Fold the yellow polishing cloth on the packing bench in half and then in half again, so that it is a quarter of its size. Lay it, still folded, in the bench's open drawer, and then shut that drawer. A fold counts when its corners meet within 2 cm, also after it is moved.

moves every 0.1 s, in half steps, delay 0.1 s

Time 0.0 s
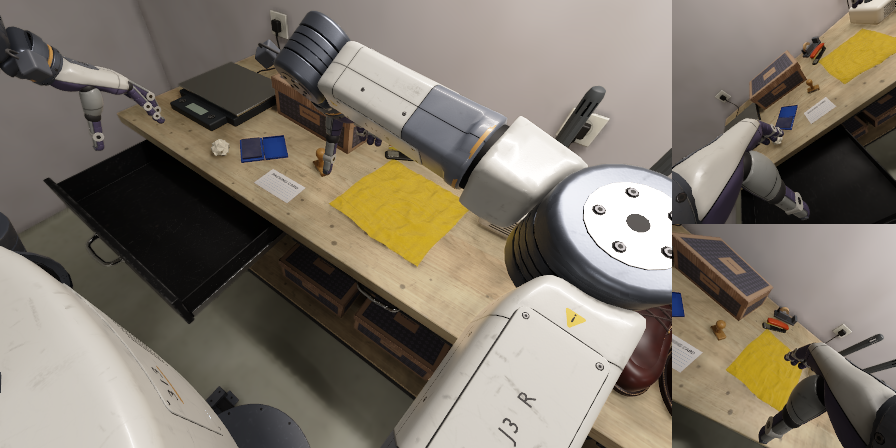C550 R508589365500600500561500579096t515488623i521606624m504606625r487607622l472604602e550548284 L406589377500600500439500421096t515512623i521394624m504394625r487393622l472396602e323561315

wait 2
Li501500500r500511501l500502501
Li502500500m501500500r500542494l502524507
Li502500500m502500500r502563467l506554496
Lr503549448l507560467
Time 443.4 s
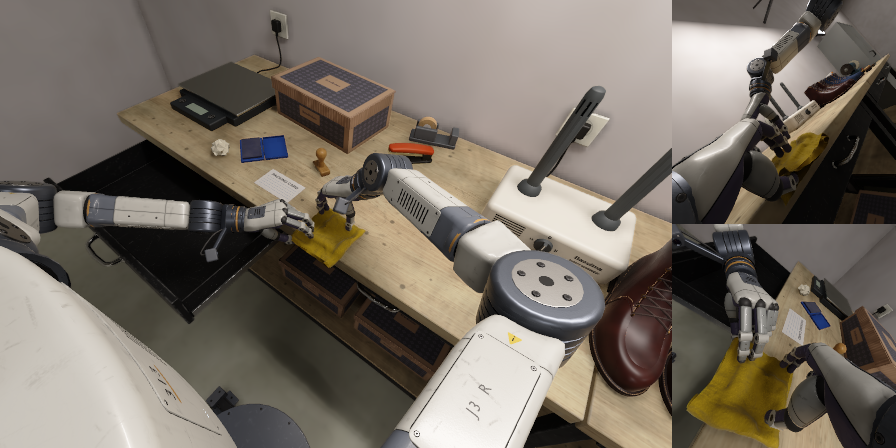C550 R505643373500600500428500569066t515506625i524588626m506588625r490540566l478539559e554577285 L485650363574567503433574497031t515476624i524430625m506430625r490460566l479461560e355615350

R500494500
hold
hold
hold
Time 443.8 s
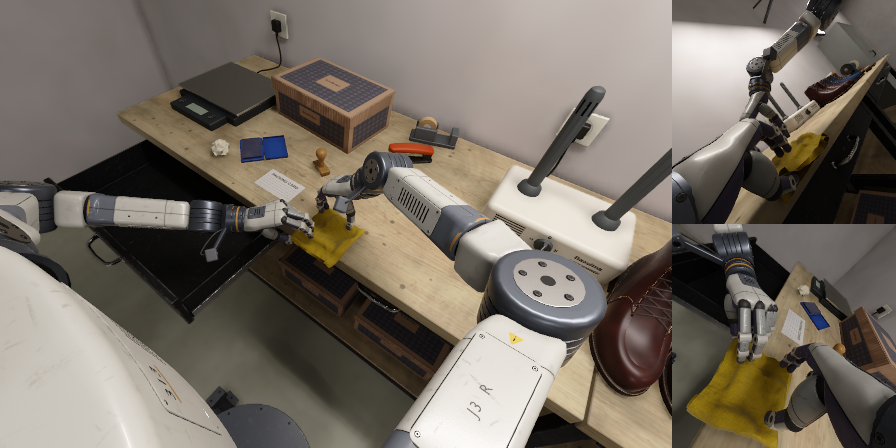C550 R505643373500600500428500569067t515505625i524588626m506588625r490540566l478539560e554577284 L485650363574567503433574497031t515476624i524430625m506430625r490460566l479461560e355615350

L500506500
L500512498
L503514494
L505510493
L510506492
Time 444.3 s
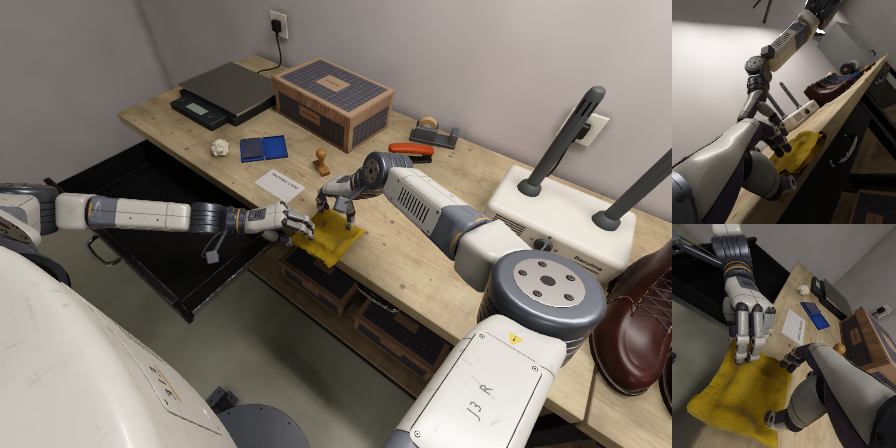C550 R505643373500600500428500569067t515505625i524588626m506588625r490540566l478539560e554577284 L485652362574567503433574497031t515476624i524430625m506430625r490460566l479461560e356616349

L512502490
L512496490
L507490493
L502486498
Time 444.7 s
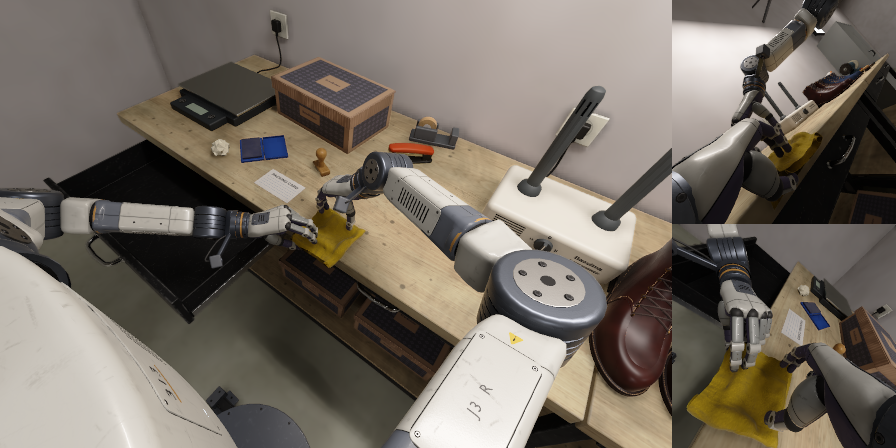C550 R505643373500600500428500569067t515505625i524588626m506588625r490540566l478539560e554577284 L487652360574567503433574497031t515476624i524430625m506430625r490460566l479461560e357618349

L500484500
L500486500
L500490502
L500494502
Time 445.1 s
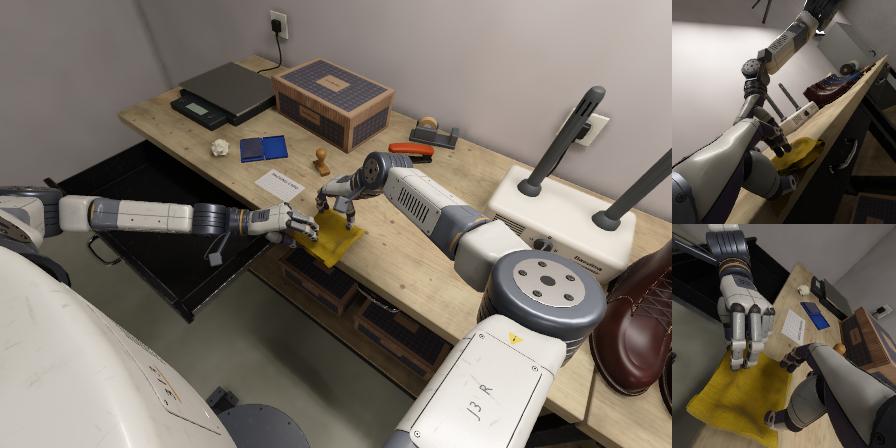C550 R505643373500600500428500569067t515505625i524588626m506588625r490540566l478539560e554577284 L488649360574567503433574497031t515476624i524430625m506430625r490460566l479461560e357617349

hold
hold
L498500500t500495500i500505500m500505500
L496502499
L496504501t500495500i500505500m500505500
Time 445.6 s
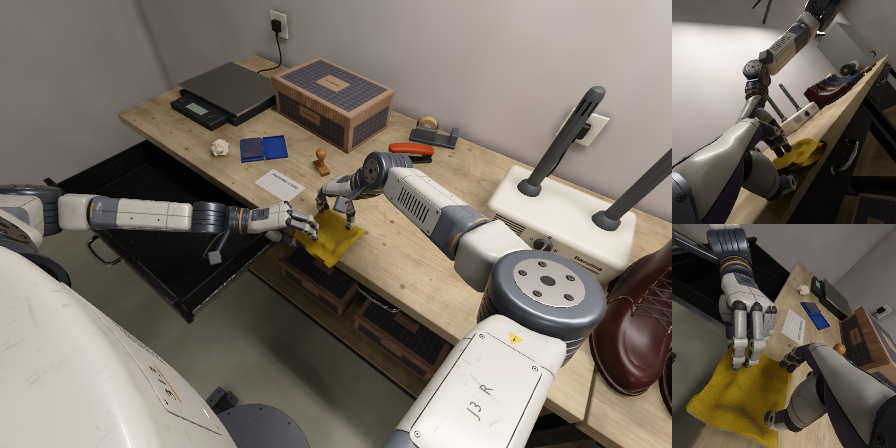C550 R505643373500600500428500569067t515505625i524588626m506588625r490540566l478539560e554577284 L487649360574567503433574497029t515475624i524431625m506431625r490460566l479461560e357616350

L496504501t500496500i500505500m500505500
L496504501t500496500i500505500m500505500
L496502501t500496500i500506500m500505500
L496504501t500496500i500506500m500505500
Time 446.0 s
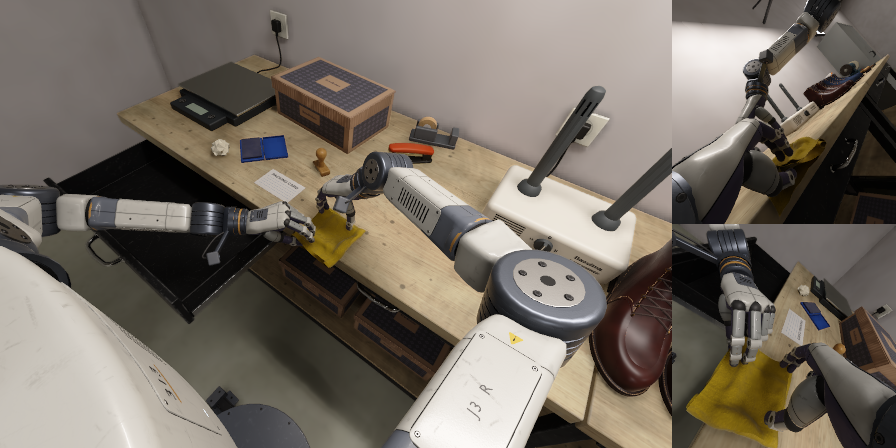C550 R505643373500600500428500569067t515505625i524588626m506588625r490540566l478539560e554577284 L486649360574567503433574497016t515469624i524438626m506438625r490460566l479461560e356616349

L496504501t500496500i500506500m500505500
L496504501t500496500i500506500m500505500
L496504501t500496500i500506500m500505500
L496504501t500495500i499506499m500505500
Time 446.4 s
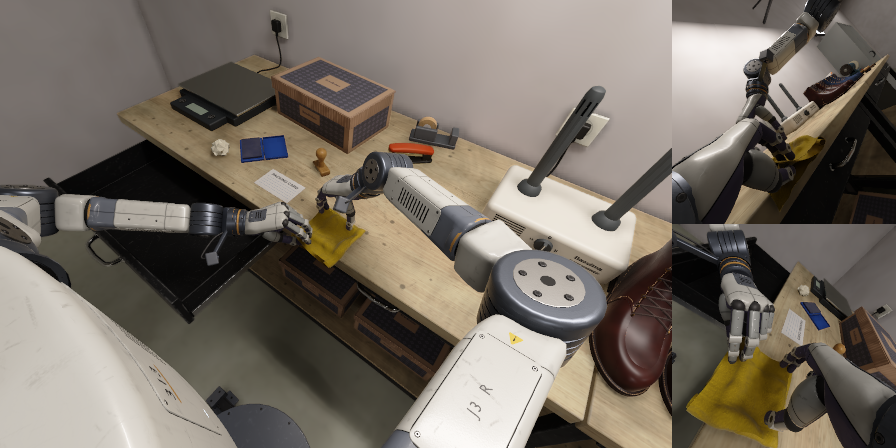C550 R505643373500600500428500569067t515505625i524588626m506588625r490540566l478539560e554577284 L486650361574567503433574497004t515464624i524446626m506444625r490460566l479461560e356616349

L496504499t499495500i499506498m500506500
L496504499t500494500m500506500
Lt500493499
Lt501491497m499504497
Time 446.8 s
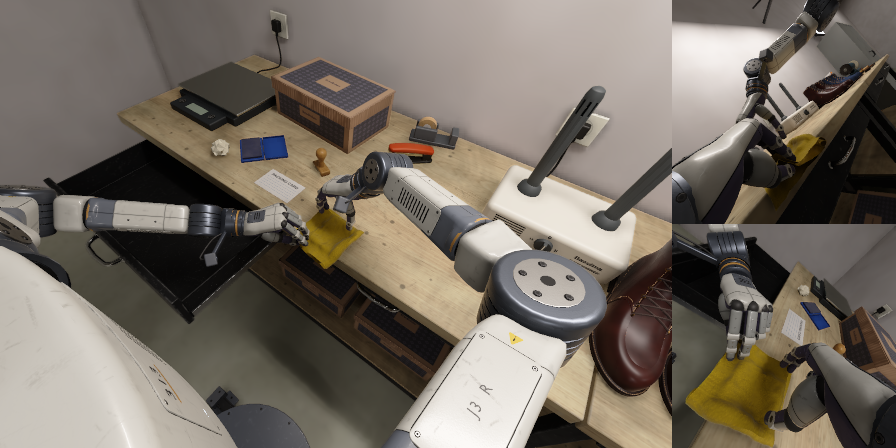C550 R505643373500600500428500569067t515505625i524588626m506588625r490540566l478539560e554577284 L485651360574567503433574497000t515463626i524450625m507449627r490460566l479461560e355616348

Lt501486495i498506498m499507495r500500497l500500498
Lt501484494i498507497m499508495l501500497
Lr500500497
Lr500500497l501499497
Lt501485495i497506498
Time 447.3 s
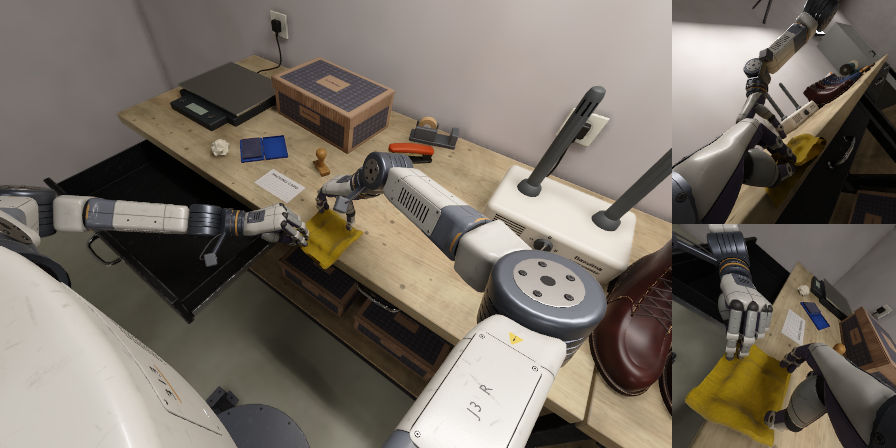C550 R505643373500600500428500569067t515505625i524588626m506588625r490540566l478539560e554577284 L485651361574567503433574497000t515462625i525451625m507449626r491460563l479461557e355616348

Lr499500497l500500498
Lr499500497l500500498
Ll500500498
Ri497500500m498500500r500495499l502497500 Lr500499498l500499498
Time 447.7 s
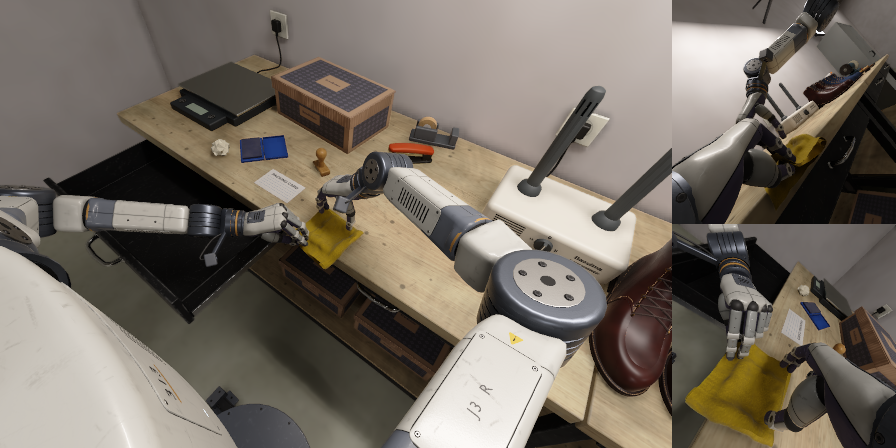C550 R505643373500600500428500569067t515505625i524588626m506588625r490540566l478539560e554577284 L485651361574567503433574497000t515462625i524451625m507449626r490460559l479460554e355616348

Lr500499498l500499498
Rr500495500l502497500
Rr500497502l501498501 Lr500499499l500499499
Rl501499501
Rr500499501 Lr500498499
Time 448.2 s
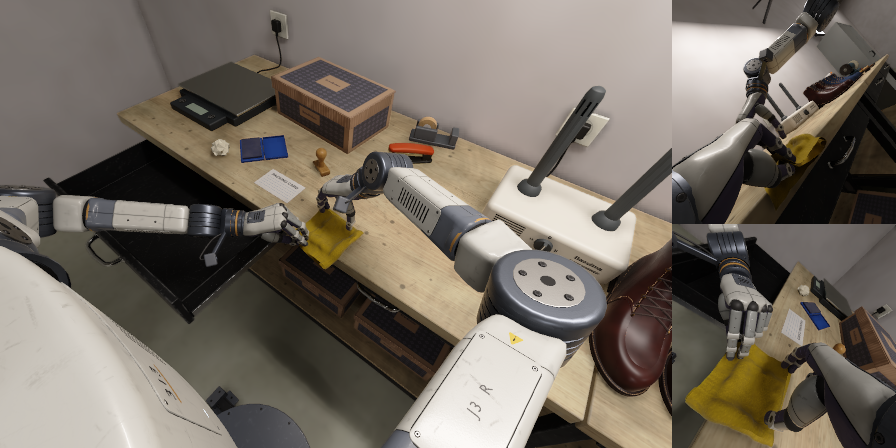C550 R505643373500600500428500569067t515505624i521588626m504588625r491534567l480535560e554577284 L485651361574567503433574497000t515462625i524451625m507449626r490459557l478459551e355616348

hold
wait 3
R508502501502496500500 L500498500
R516506501502492502500 L500496500
R520512500500492502500 L502494500
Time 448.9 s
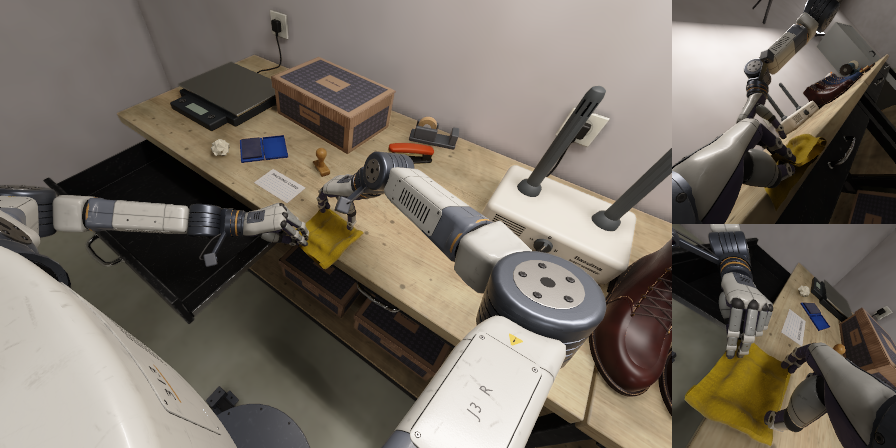C550 R506643373500600501426499568067t515505624i521588626m504588625r491533567l480535561e554577284 L485651360574567503433574497000t515462625i524451625m507449626r490457556l478458551e355616348

R518516499500492500500 L502494500500500502500
R512522500500494500500 L500492500499500504500
R508524501500496500500 L500492500501500506500
R504522501 L500492500
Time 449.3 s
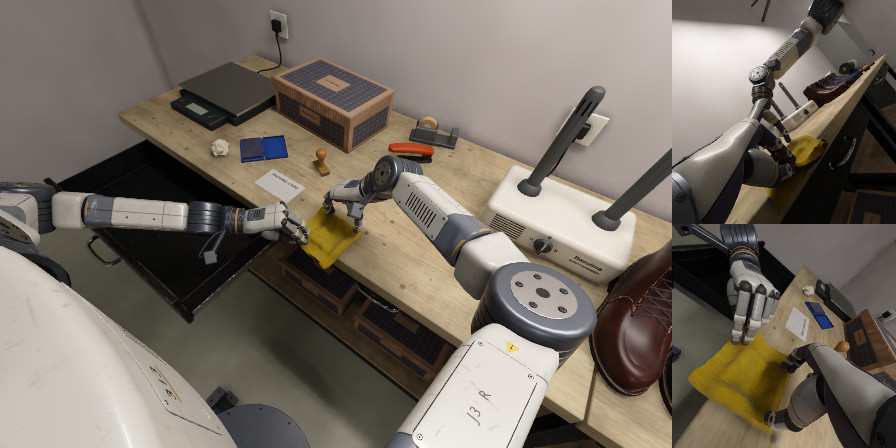C550 R509647373499600501423499564067t515505625i521588626m504588625r491533567l480535561e554582284 L485649361573569503431573497000t515462625i524451625m507449626r490457556l478458551e355615349

R500520500 L500492500499500504500
R500516500 L500494502499500506500
R500512500 L500494502499500506500
R502506502 L499494506499500504500
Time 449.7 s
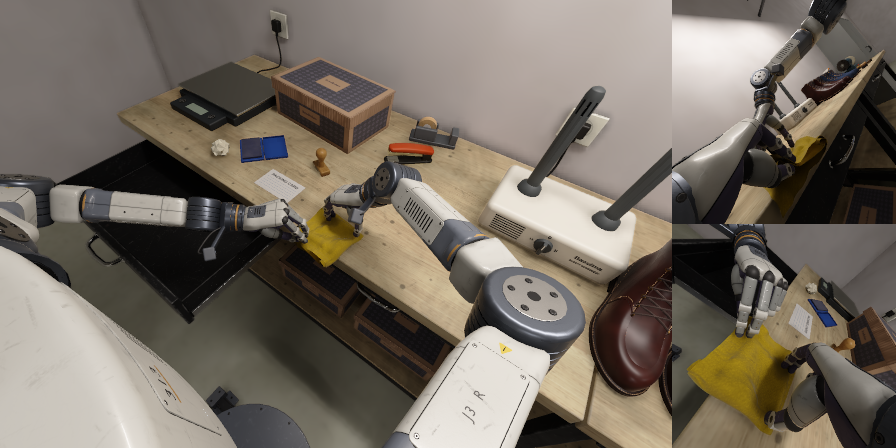C550 R509650373499600501423499563067t515505624i521588626m504588625r491533567l480535561e554584284 L485648361570572503429570497000t515462625i524451625m507449626r490457556l478458551e355612351

R503506505 L498494510499500504500
R506506509500498500500 L501496516501500504500
R510506514500496500500 L506496523501500506500
R515506519500494500500 L507498530499500506500
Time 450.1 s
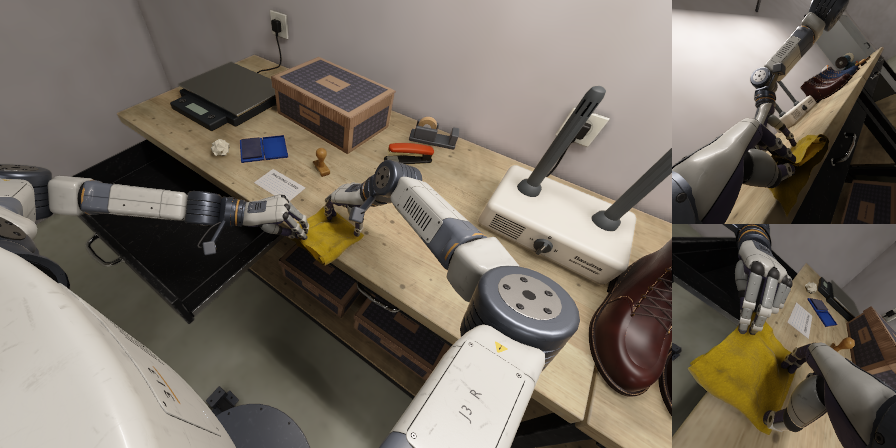C550 R510650374499600501422499563068t516505625i521588626m504588625r491533567l480535561e553585285 L485647363568574503426568497000t515462625i524451625m507449626r490457556l478458551e355609354

R517506521 L508500534499500504500
R518506524500496500500 L508502534499500504500
R517506521500494500500 L509502530499500506500
R513506517502494502500 L508504526499500506500
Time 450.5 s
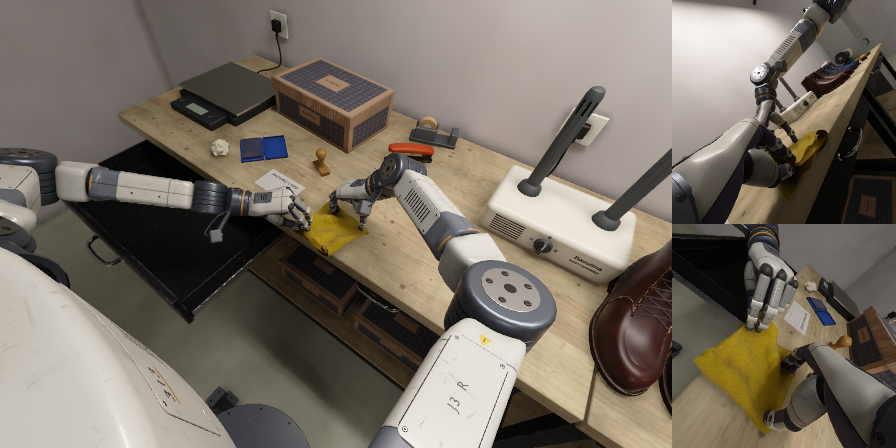C550 R513650379499600500420499560067t517506625i521588626m504588625r491533567l480535561e549587288 L486647369565576503424565497000t515462625i524451625m507449626r490457556l478458551e359604359

R510506512 L506504521501500506500
R509506508500498500500 L504504513
R505506505 L501504508499500504500
hold
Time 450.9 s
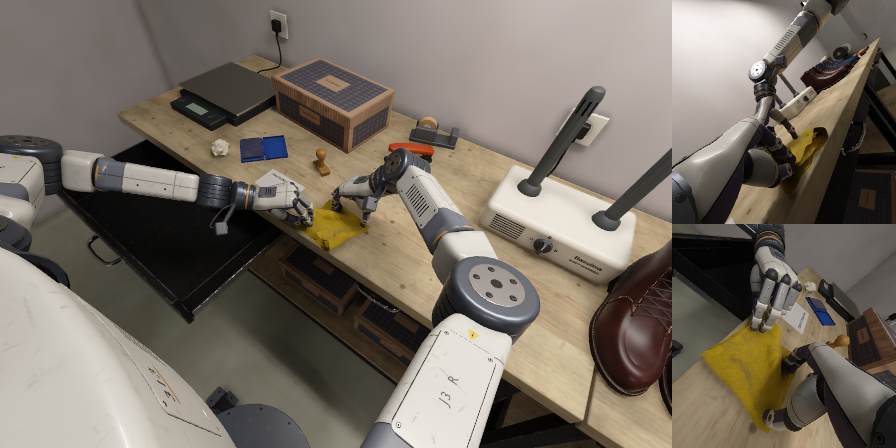C550 R514650381499600500419499559066t518506625i521588626m504588625r491533567l480535561e546588290 L487648373562578503422562497000t515462625i524451625m507449626r490457556l478458551e362600362

hold
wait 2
L499500504
L497500506
L497500508
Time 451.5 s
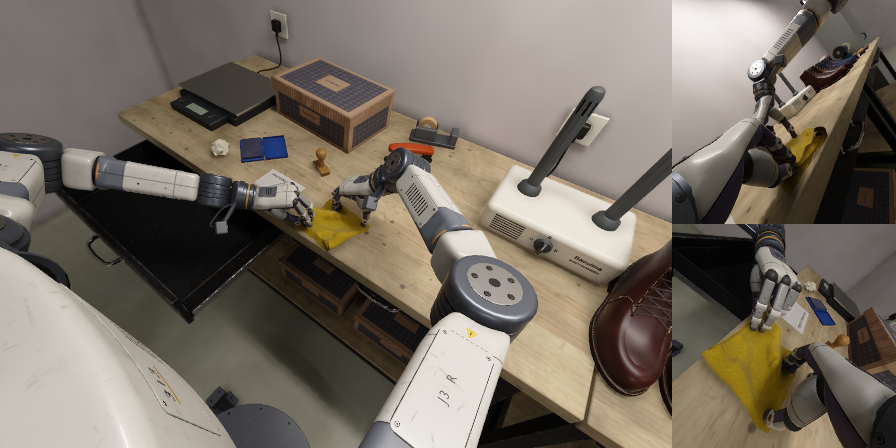C550 R514650381499600500419499558066t517506625i521588626m504588625r491533567l480535561e546588290 L487648373562579502421562497000t515462625i524451625m507449626r490457556l478458551e362599363

L495500507
L495504507
L497508506
L500510502
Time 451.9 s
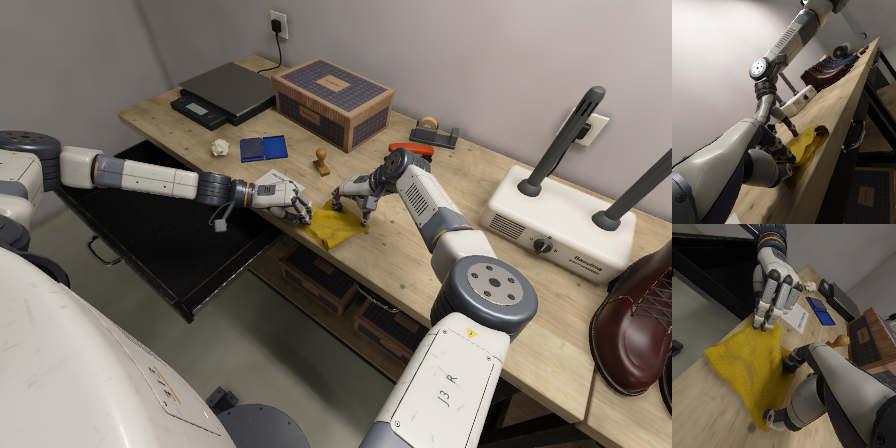C550 R514650381499600500419499558066t517507625i521588626m504588625r491533567l480535561e546588290 L486648374562579502422562497000t515462625i524451625m507449626r490457556l478458551e361598363

L500508502
R502502500
R502496500e505490497
R502486500
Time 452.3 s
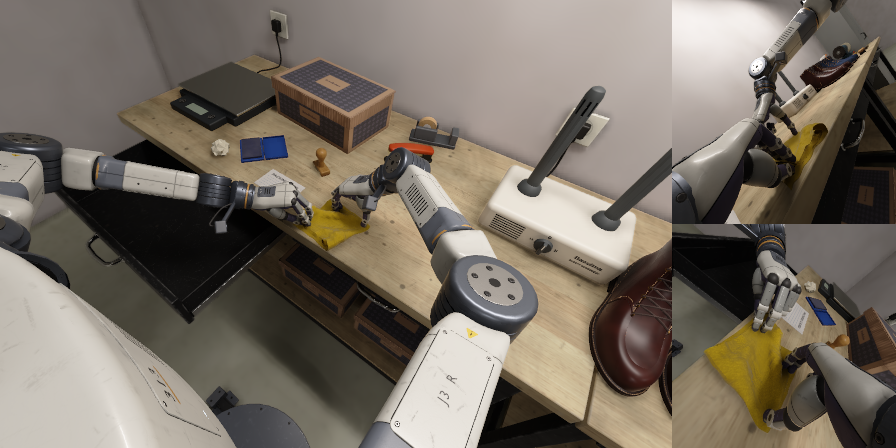C550 R514650381499600500419499558066t517507625i521588626m504588625r491533567l480535561e546588290 L486649375562578502422562497000t515462625i524450626m507449626r490457556l478458551e362599363

R502476502 Li498507497
R500470500
R500468500
R500476500
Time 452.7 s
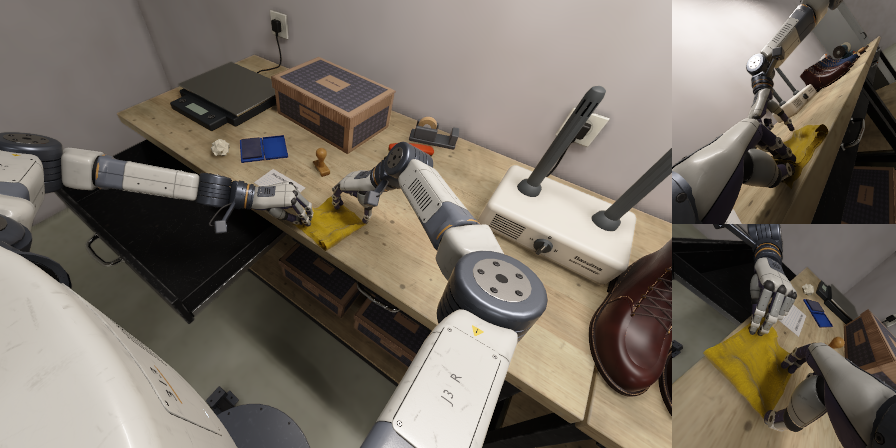C550 R515646381499600501419499558067t515506625i521588626m504588625r491533567l480535561e547585290 L486649375562579502422562497000t515461625i524450625m507449626r490457556l478458551e361599363

R500486502
hold
hold
L500500500
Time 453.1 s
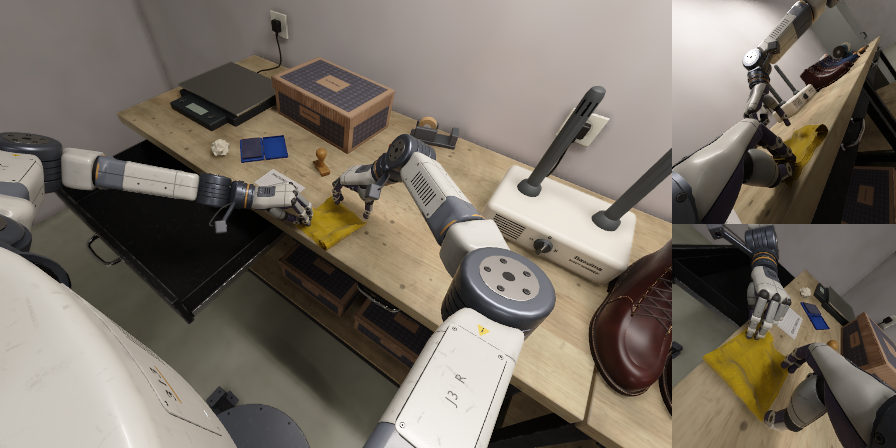C550 R515642381499600501419499558067t515506625i521588626m504588625r491533567l480535561e548583290 L486649375562579502421562497000t515461625i524450625m507449626r490457556l478458551e362599363

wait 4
R498496500 L500502500
R498492500
R498492500 L500504502
hold
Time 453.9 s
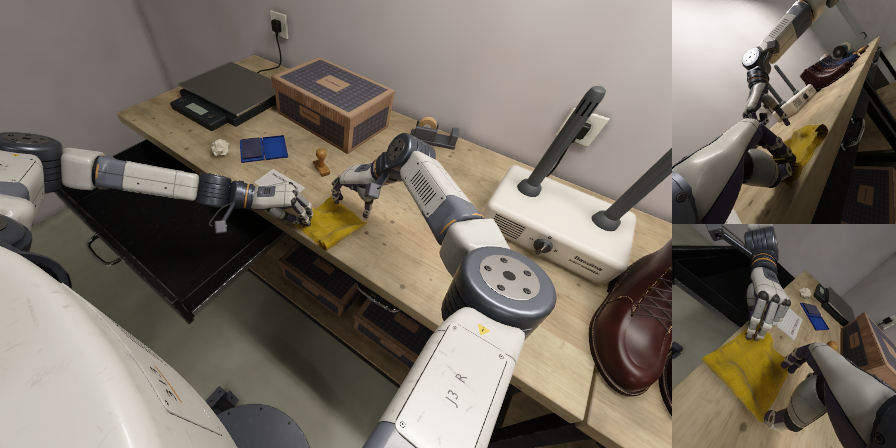C550 R514642381499600501419499558067t515506625i521588626m504588625r491533567l480535561e548583290 L486649375562579502421562497000t515461625i524450625m507449626r490457556l478458551e361599363

hold
hold
hold
R497502491498508498500
R491502482496514497500
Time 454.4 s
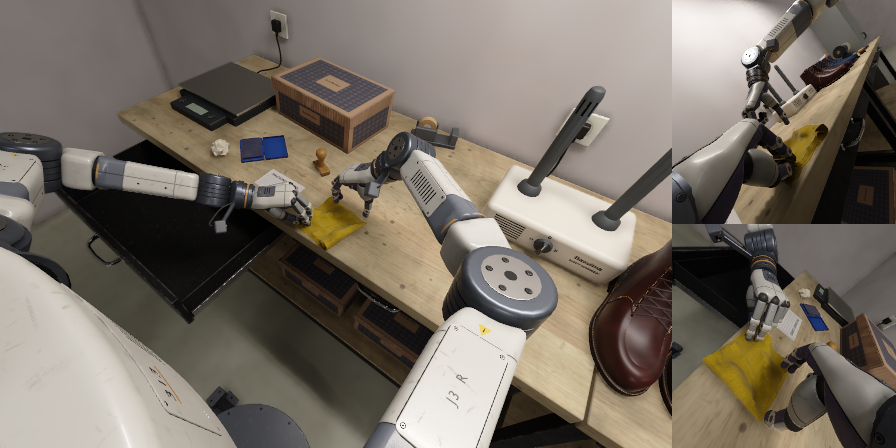C550 R514641381499600500419499559067t515506625i521588626m504588625r491533567l480535561e548582290 L486649375562579502422562497000t515461625i525450626m507449626r490457556l478458551e361599363

R487504471496516497500
R484506465498516498500
R483510460498516498500
R482514462498516498500e522470480
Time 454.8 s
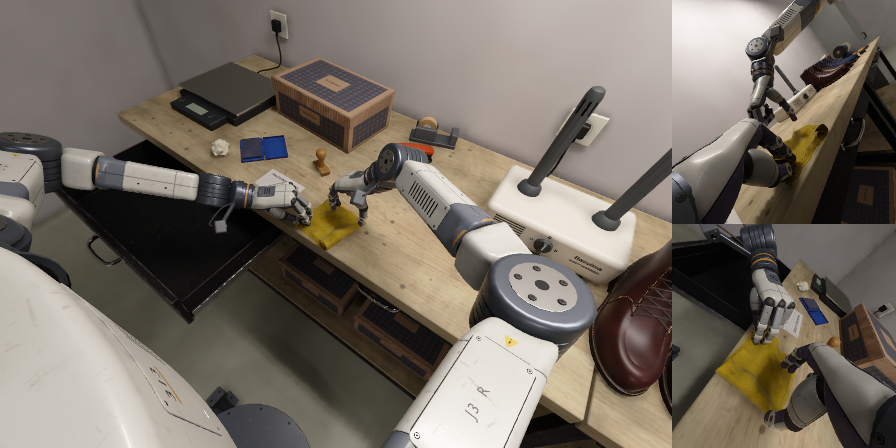C550 R512642374501600499427502568067t515506625i521588626m504588625r491533567l480535561e553579285 L486649375562579502422562497000t515461625i525450626m507449626r490457556l478458551e361599363

R485520469496516497500e515474484
R490522478496516497500
R494526487
R498522498500504500500
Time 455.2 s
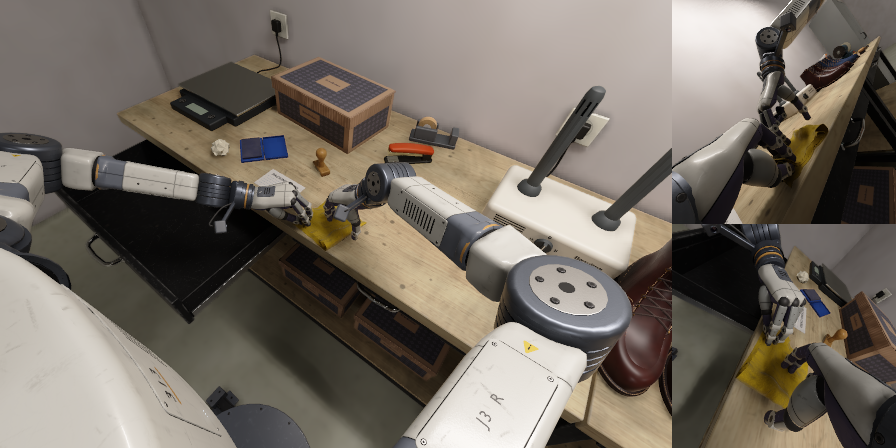C550 R509646368503600497435505576067t515506625i521588626m504588625r491533567l480535561e557575282 L486649375562579502422562497000t515461625i525450626m507449626r490457556l478458551e361599363

R500522500
R500518500
R500512502
R500508500
